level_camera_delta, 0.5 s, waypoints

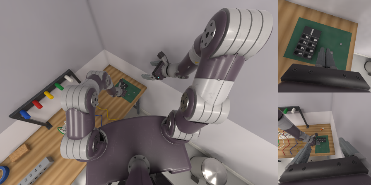R 56 523 424, -65 59 49, 53 -11 84, 94. L -129 883 469, 27 84 46, 87 0 -50, 6. Camera 928, 0 89 46, 100 0 0

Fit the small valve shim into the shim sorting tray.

R499500500500500500500 L436508521501482500498
